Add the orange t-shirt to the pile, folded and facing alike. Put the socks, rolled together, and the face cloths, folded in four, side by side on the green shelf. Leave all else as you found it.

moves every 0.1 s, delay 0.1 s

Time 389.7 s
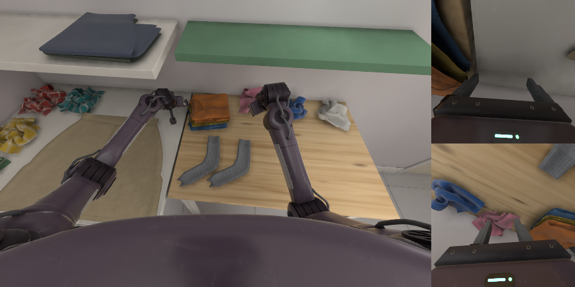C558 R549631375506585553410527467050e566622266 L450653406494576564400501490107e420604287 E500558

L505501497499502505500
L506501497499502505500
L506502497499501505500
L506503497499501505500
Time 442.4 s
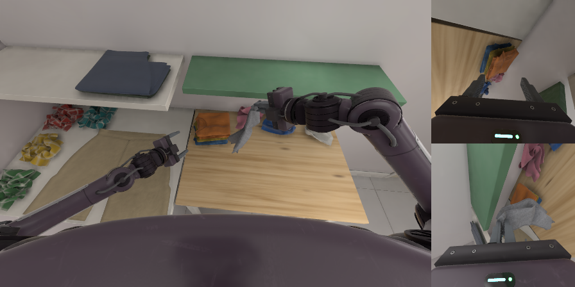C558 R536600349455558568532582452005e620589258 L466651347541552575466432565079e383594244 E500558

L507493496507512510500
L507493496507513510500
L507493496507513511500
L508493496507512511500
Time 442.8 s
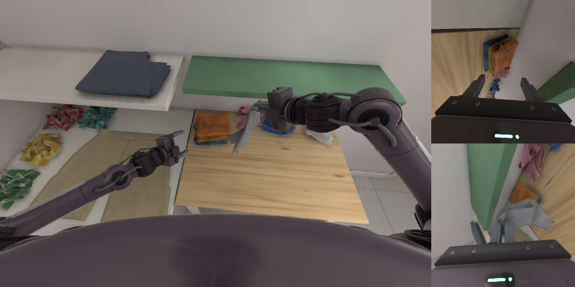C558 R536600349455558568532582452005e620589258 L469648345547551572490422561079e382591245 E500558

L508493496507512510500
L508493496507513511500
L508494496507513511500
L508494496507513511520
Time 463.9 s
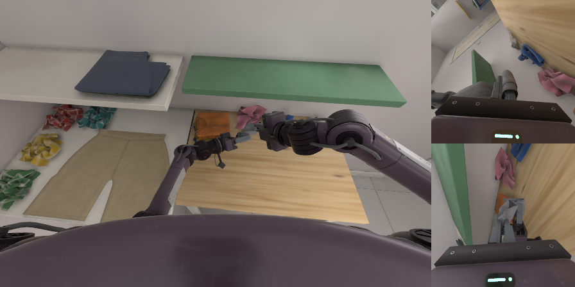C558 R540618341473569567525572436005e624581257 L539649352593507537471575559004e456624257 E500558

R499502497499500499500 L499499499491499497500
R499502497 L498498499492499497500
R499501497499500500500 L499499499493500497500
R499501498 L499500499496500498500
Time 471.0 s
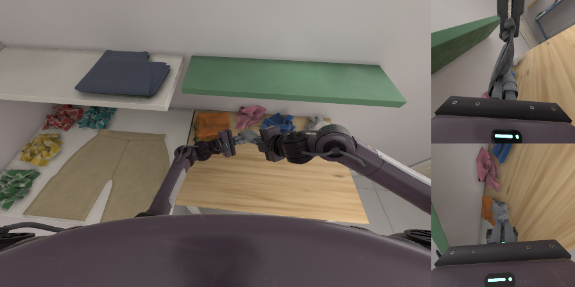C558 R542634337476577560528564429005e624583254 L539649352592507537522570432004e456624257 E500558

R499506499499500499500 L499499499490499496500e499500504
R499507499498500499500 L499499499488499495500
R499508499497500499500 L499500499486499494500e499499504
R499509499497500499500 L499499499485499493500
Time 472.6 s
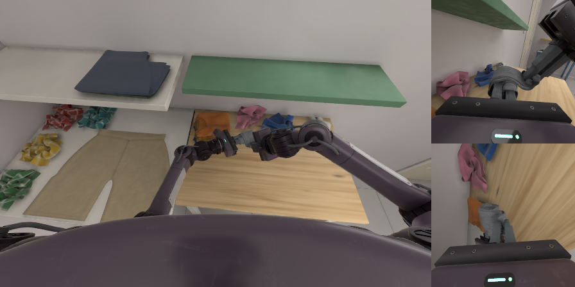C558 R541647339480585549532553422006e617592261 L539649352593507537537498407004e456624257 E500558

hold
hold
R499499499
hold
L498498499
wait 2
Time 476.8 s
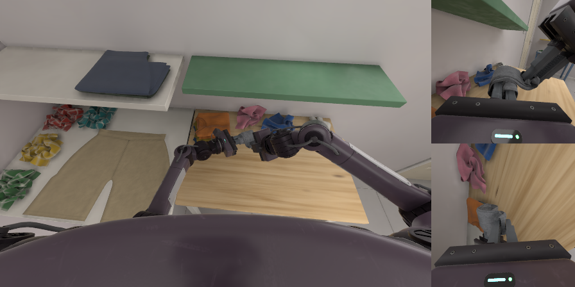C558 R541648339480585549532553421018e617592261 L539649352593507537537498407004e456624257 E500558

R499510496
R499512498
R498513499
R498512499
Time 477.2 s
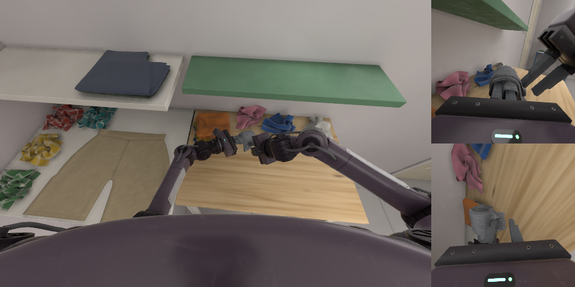C558 R541652338480585549532553421026e617592259 L539649352593507537537498407004e456624257 E500558

R498510498
R499506496500500500504
R502501493
R504497490
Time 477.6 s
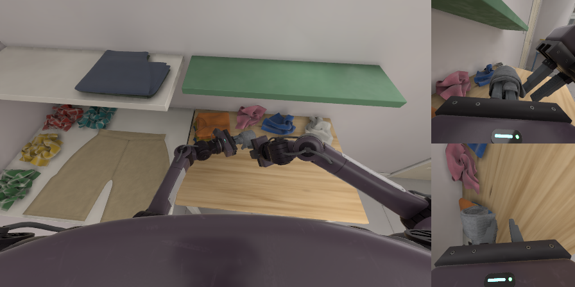C558 R541656337480585548532552421026e617593258 L539649352593507537537498407004e456624257 E500558

R505495488
R506494489500500500514
R505491492
R505489495
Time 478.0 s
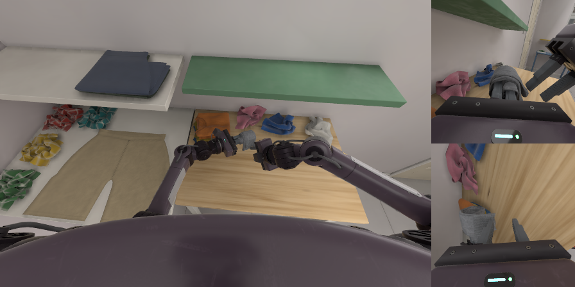C558 R544654333480585549532552421040e620590255 L539649352593507537537498407004e456624257 E500558

R505486498499500499500
R505482500
R504479500498500499500
R503478501498500499530
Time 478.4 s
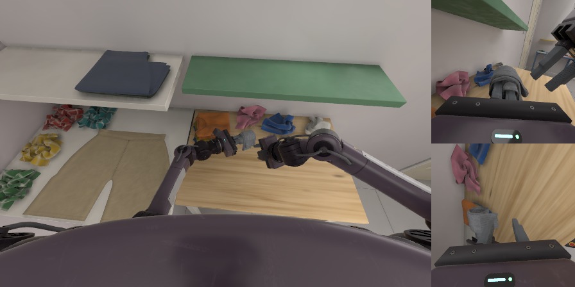C558 R546648333481586548532551420040e622587255 L539649352593507537537498407004e456624257 E500558

R501478502
R500479504499500499500
R499479506498500499500
R499479509498500499500e494497522
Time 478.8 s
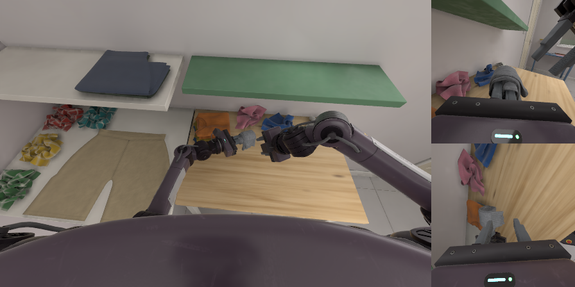C558 R547638334482587546533549419053e621585260 L539649352593507537537498407004e456624257 E500558

R499482511498500499500e496491522
R499487512498500499526e496491520
R498493512e495494516
R497498512e494497513
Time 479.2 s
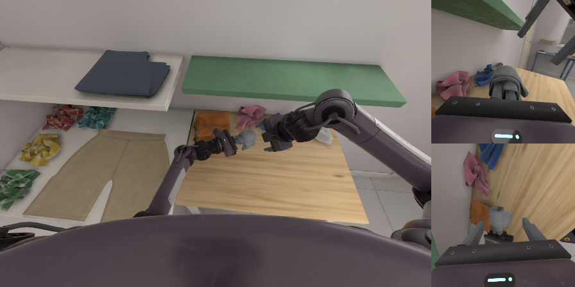C558 R547632340483589543533546418091e619582268 L539649352593507537537498407004e456624257 E500558

R496500512499500500500e495497513
R495501512e495495513
R494502511e495496511
R495503508e494498509
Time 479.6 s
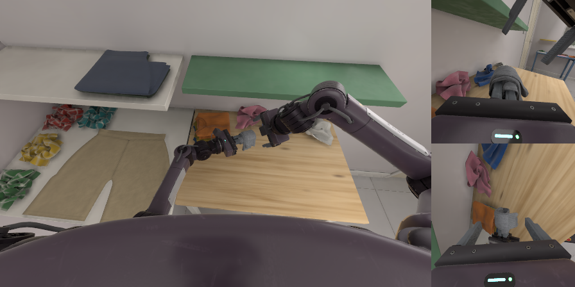C558 R546632345483589542533545417096e617580274 L539649352593507537537498407004e456624257 E500558

R497502504500500499500e496499507
hold
R499498499
hold
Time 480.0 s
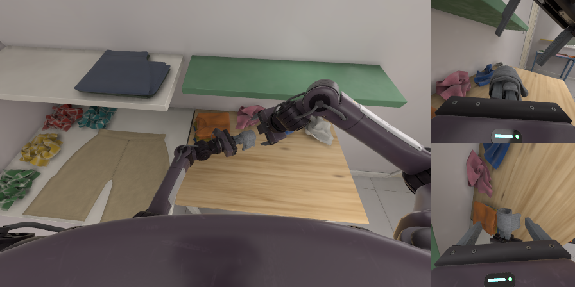C558 R545633347483589542534545417096e616580276 L539649352593507537537498407004e456624257 E500558

hold
hold
R499499500
hold
R499499500
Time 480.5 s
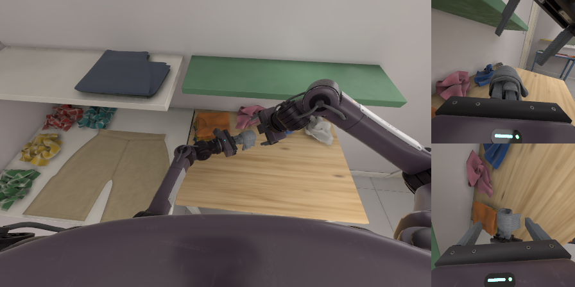C558 R545633347483589542534545417096e616580277 L539649352593507537537498407004e456624257 E500558

hold
hold
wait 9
R498505499500500500510
R498510499
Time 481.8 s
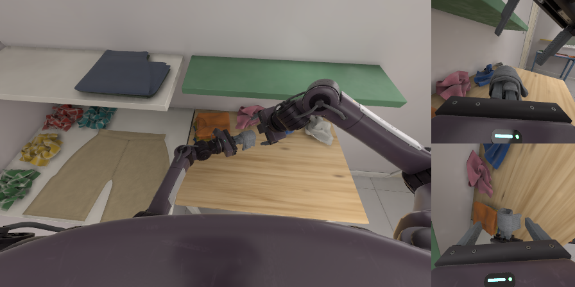C558 R545633348483589542534545417096e616580277 L539649352593507537537498407004e456624257 E500558

R497514500
R496517501
R496519502
R496519504
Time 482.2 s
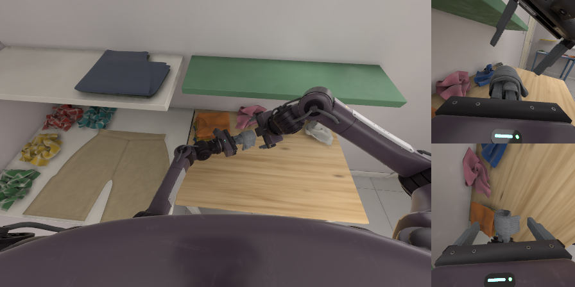C558 R544639348483589541534545417106e615582276 L539649352593507537537498407004e456624257 E500558

R495519504
R495518505501501501500
R494517506
R495516506500500500500
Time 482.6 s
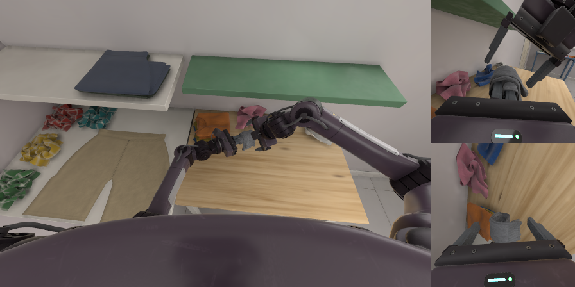C558 R542648351483589542533545417106e614586276 L539649352593507537537498407004e456624257 E500558

R495513506
R496510505500500500485
R497504503
R498500501501500500471
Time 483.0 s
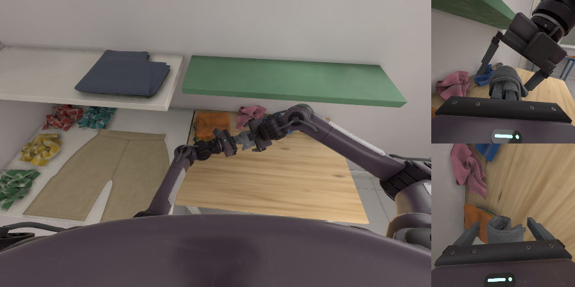C558 R541655354483589542533545417106e611588277 L539649352593507537537498407004e456624257 E500558

R499498500
R499498500500500500463
R498498501
R498498501500500500482
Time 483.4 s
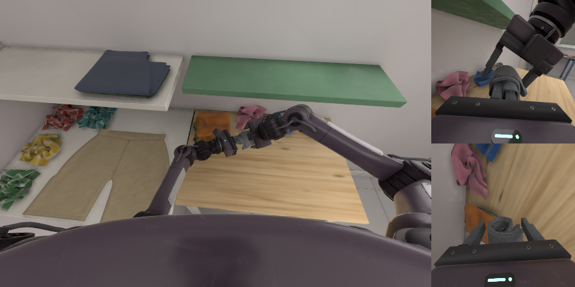C558 R540655355483589542533546417072e611588277 L539649352593507537537498407004e456624257 E500558

hold
R499498500
R499498499500500499497
hold
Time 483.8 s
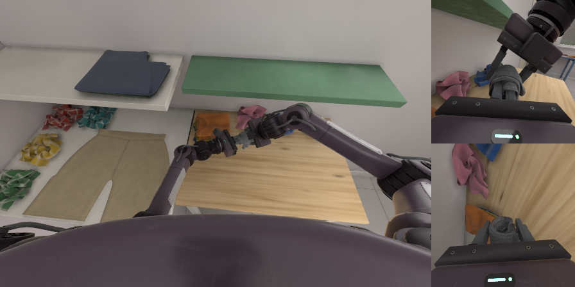C558 R540654355483589542533546417054e610589277 L539649352593507537537498407004e456624257 E500558

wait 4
R499499499500500500503
hold
hold
hold
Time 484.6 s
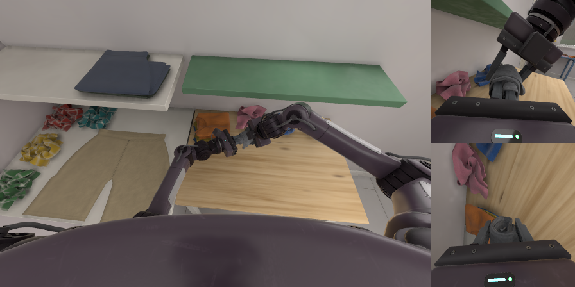C558 R540654355483589542533545417051e610589278 L539649352593507537537498407004e456624257 E500558

hold
R499499499500500500497
hold
R499499499501500500496
R499499499501500500509
hold
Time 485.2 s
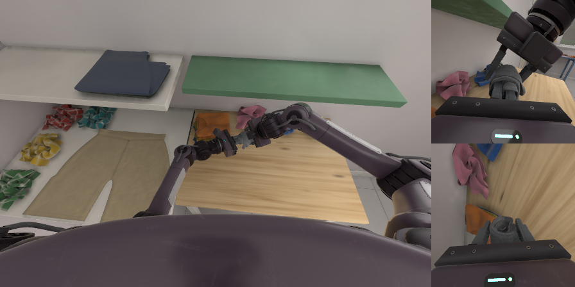C558 R540654355483589542533546417054e610589278 L539649352593507537537498407004e456624257 E500558

hold
hold
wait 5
R498500500500500500497
R498501501500499500500
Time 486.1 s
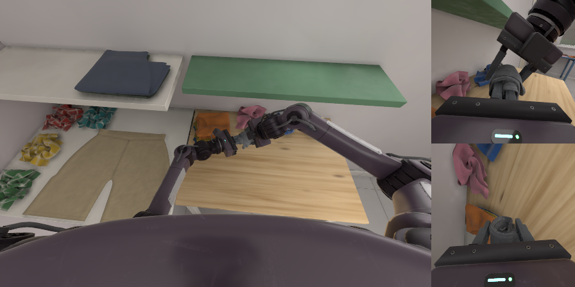C558 R540654355483589542533546417053e610589278 L539649352593507537537498407004e456624257 E500558

hold
hold
hold
R499499499500500500497
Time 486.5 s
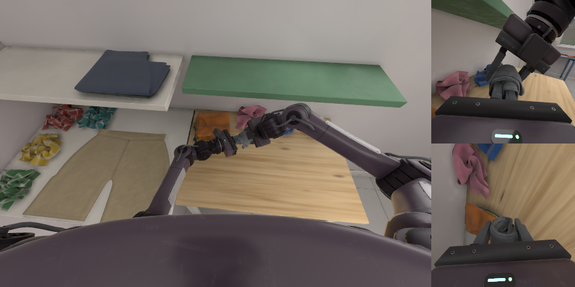C558 R540655356483589542533546418050e610589278 L539649352593507537537498407004e456624257 E500558

hold
R499499499500500500497
hold
R499499499500500500497
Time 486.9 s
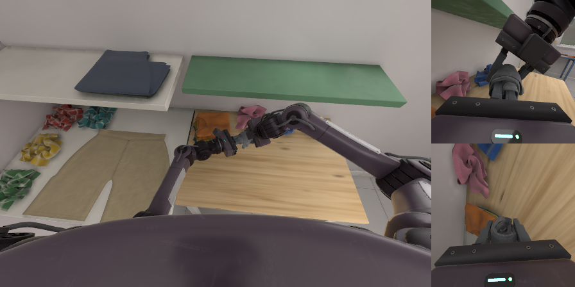C558 R540655356482589542533546417045e610589278 L539649352593507537537498407003e456624257 E500558

hold
R499499499500500500497
hold
R499499499501500500497
hold
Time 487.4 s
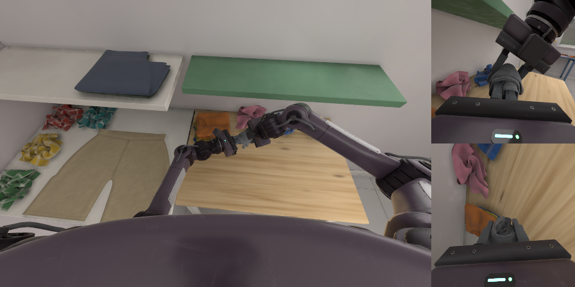C558 R540655356482589542533545417041e610589278 L539649352593507537537498407003e456624257 E500558

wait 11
L499499499500500500510
L499499499500500500506
hold
hold
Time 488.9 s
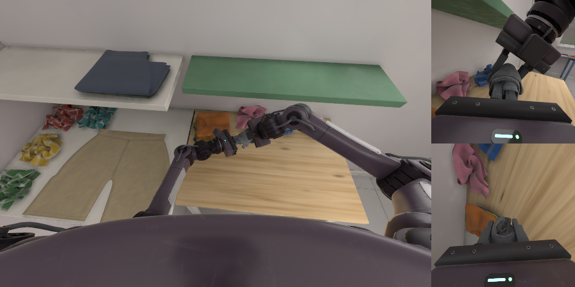C558 R540655356482589542533546418040e610589278 L539649352593507537537498407005e456624257 E500558

hold
hold
hold
R499499499500500500507
R499499499500500500507 L498498498
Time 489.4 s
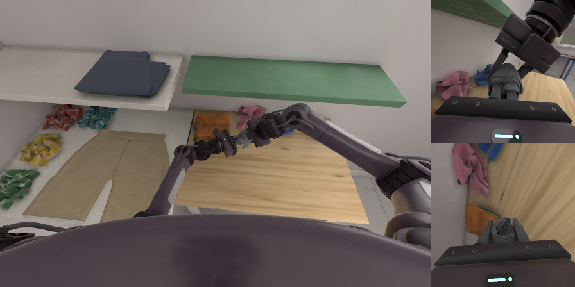C558 R540655356482589542534546418041e610589278 L539649352593507537537498407006e456624257 E500558

L497498498
L496499497
L495499497
R499499499500501500507 L495499497
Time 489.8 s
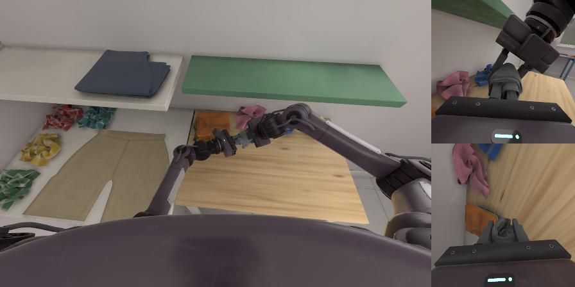C558 R540655356482589542534546418039e610589278 L538649352593507537537498407008e456624256 E500558

R499499498500501500507 L496498498
R499499499500500500507 L496498498
R499499499500500500507 L497499498
R499499499500500500507
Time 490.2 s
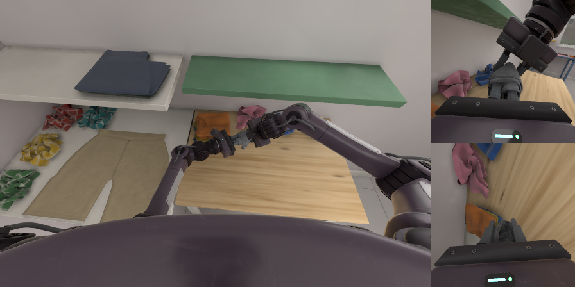C558 R540655356482589542533546417034e610589278 L536649351593507537537498407009e455625255 E500558

R499499499500500500507
R499499499500500499507
R499499499500500499507
R499499499500500500507
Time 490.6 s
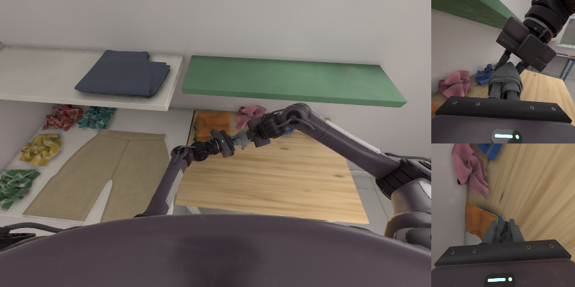C558 R540655356483589542533545417028e610589278 L536649351593507537537498407009e455625255 E500558

R499499499501500500507
R500499499501500500507 L499499498
R500500498500500500507
R499499499500500500507
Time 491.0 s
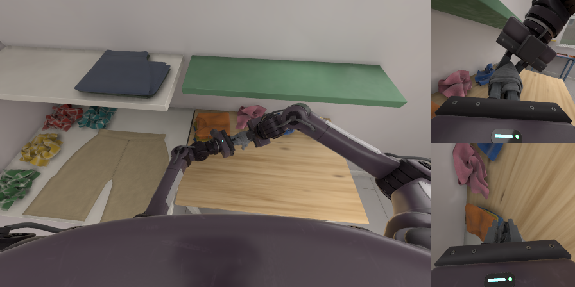C558 R540655356483589543533546418022e610589278 L536649351593507537537498407009e455625255 E500558

R499499499500500500507
R498499499500500500510
R497499498500500500510
R496499498
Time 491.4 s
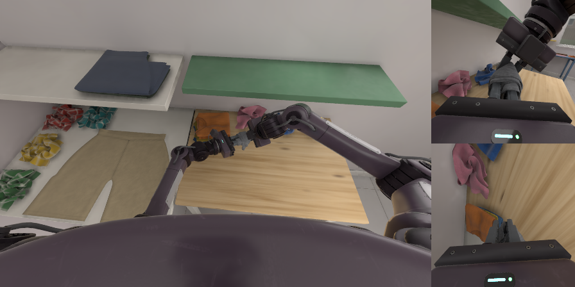C558 R540655356483589542533546417018e610589278 L536649351593507537537498407009e455625255 E500558

R497499498 L499499499
R498499498
R499499498500500500490
hold
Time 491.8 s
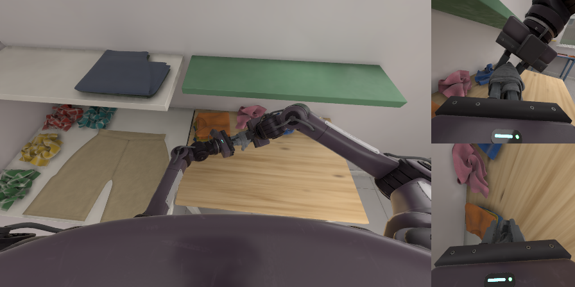C558 R539655355483589542533546417028e610589278 L536649351593507537537498407009e455625255 E500558

hold
hold
R498499499500500500491
hold
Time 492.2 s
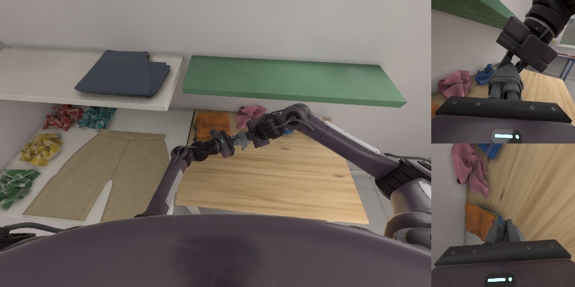C558 R539655355483589542533546417012e610589278 L536649351593507537537498407009e455625255 E500558

R499499499500500500497
R499499499
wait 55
L499499499
L498499498
L497499498
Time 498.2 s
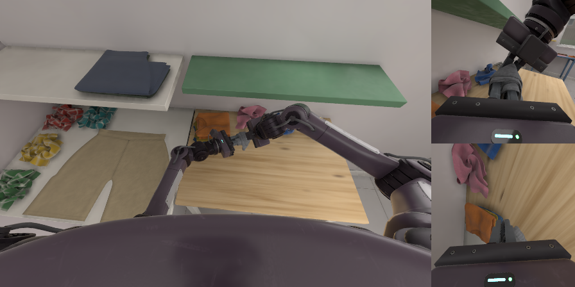C558 R539655355482589542533546417007e610589278 L536649351593507537537498407009e455625255 E500558

L496499498
L496499498e504499500
L495499497e507499499
L495498497
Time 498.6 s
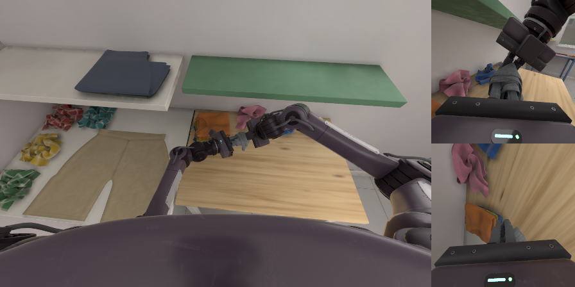C558 R539655355482589542533546417006e610589278 L535649350593507537537498407009e455625254 E500558

L495499498
L495499498
L496499498
L497500498
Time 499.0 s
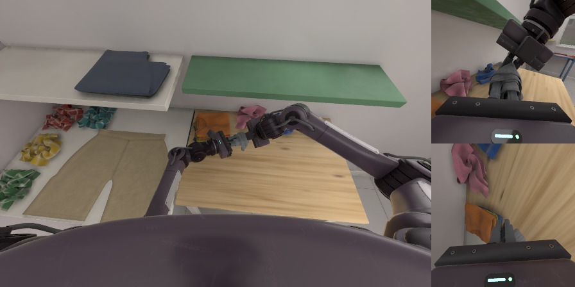C558 R539655355482589542533546417006e610589278 L533649350593507537537498407009e456625254 E500558

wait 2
L498499499
hold
L499499499
L501499500
L503499500
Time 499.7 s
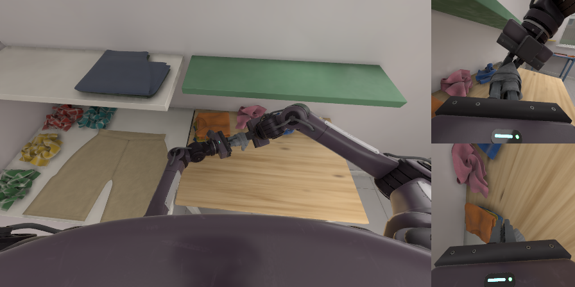C558 R539655355482589542533546417006e610589278 L533649350593507537537498407009e456625253 E500558

L505499501
L505499501
L504499501
L502499500500500500507
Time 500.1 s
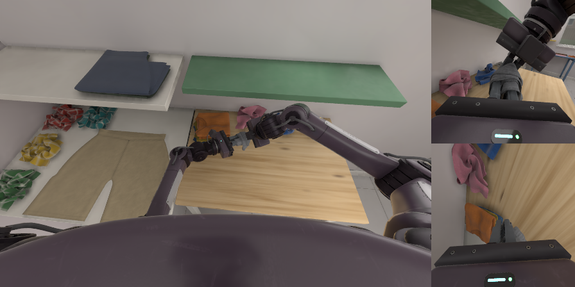C558 R539655355483589542533546417006e610589278 L535649351593507537537498407009e457625254 E500558

hold
hold
hold
L499499499500500500506
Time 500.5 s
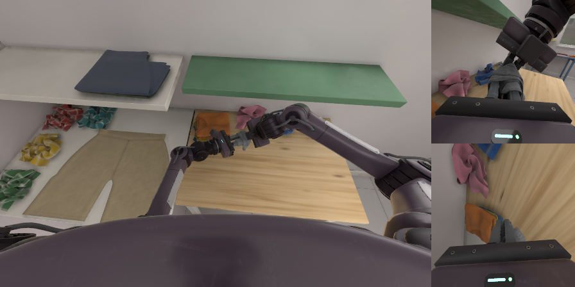C558 R539655355482589542533546417006e610589278 L536649351593507537537498407015e457624255 E500558

hold
hold
hold
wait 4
L500499499500500499494
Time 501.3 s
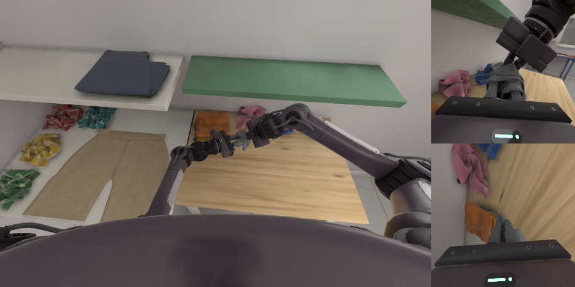C558 R539655355482589542533546417007e610589278 L535649351593507537537498407020e457624255 E500558

hold
hold
hold
hold
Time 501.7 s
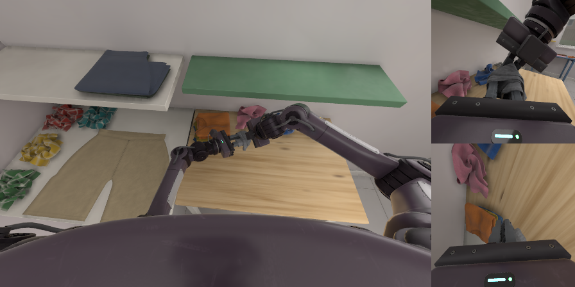C558 R539655355482589542533546417006e610589278 L536649351593507537537498407014e457624255 E500558

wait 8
L499499499
L498499499
L497499498
L496499497
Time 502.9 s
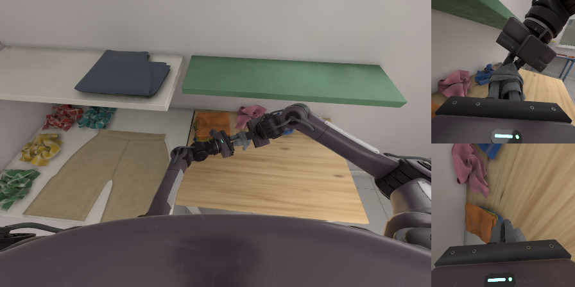C558 R539655355482589542533546417006e610589278 L535649351593507536537498407014e457624255 E500558

L494499497
L494499497
L494499497
L495499497
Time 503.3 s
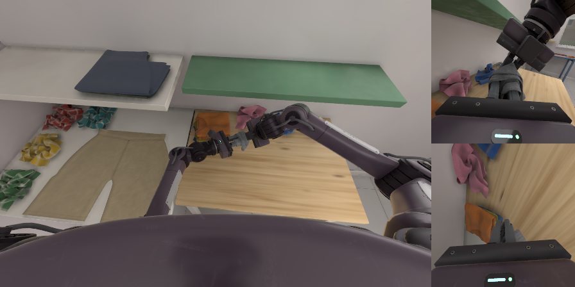C558 R539655355482589542533546417006e610589278 L534649350593507537537498407014e456625254 E500558

L496499498
hold
hold
hold
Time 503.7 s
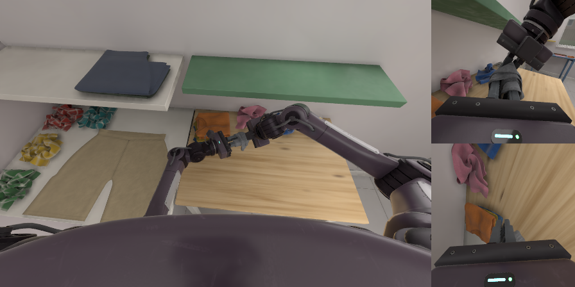C558 R539655355482589542533546417006e610589278 L533649350593507537537498407014e456625253 E500558

hold
L500499499
L502500500
L503500501
L504499501
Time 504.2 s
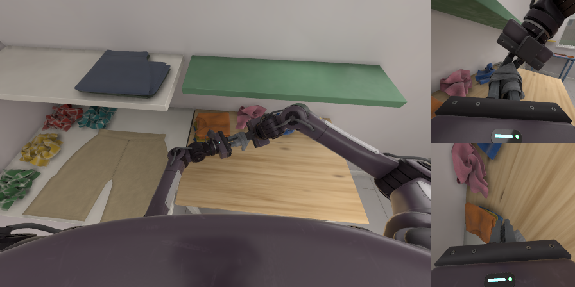C558 R539655355483589542533546417006e610589278 L533649350593507537537498407014e456625254 E500558

L504499501
R499499499500500500519 L502499500
hold
L500499499
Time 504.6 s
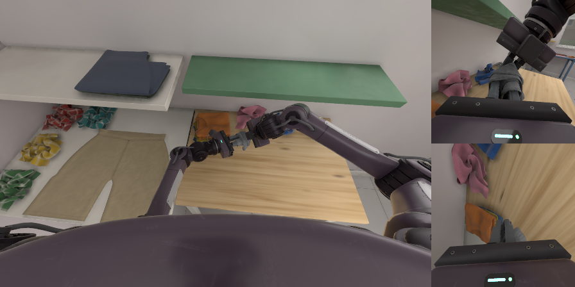C558 R539655355482589542533546417006e610589278 L535649351593507537537498407014e457625255 E500558

hold
hold
L499498499
R499499499501500500517
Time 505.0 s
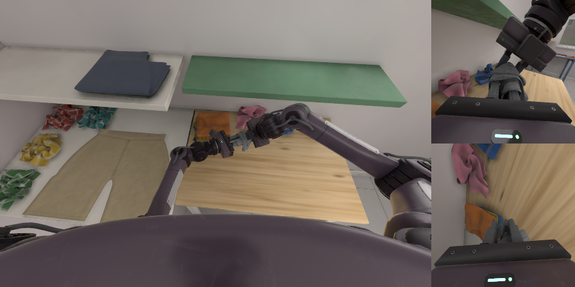C558 R539655355482589542533546417025e610589278 L535649351593507537537498407014e457624255 E500558

hold
R499499498
hold
hold
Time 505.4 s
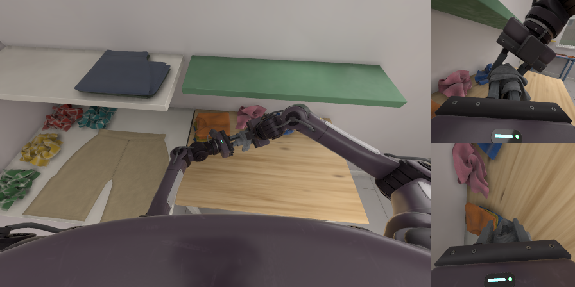C558 R539655355482589543533546418042e610589278 L535649351593507537537498407014e457624255 E500558

hold
hold
hold
hold
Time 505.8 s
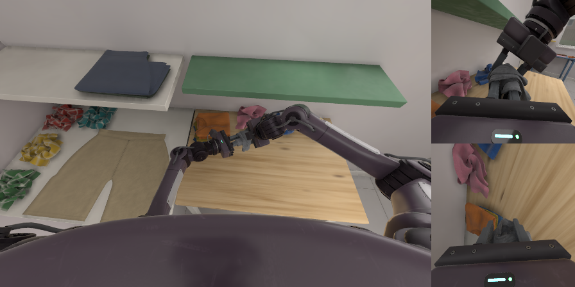C558 R539655355482589543533546418042e610589278 L535649351593507537537498407014e457624255 E500558

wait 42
R501499500
R503499500499500499500
R505499501
R505499501
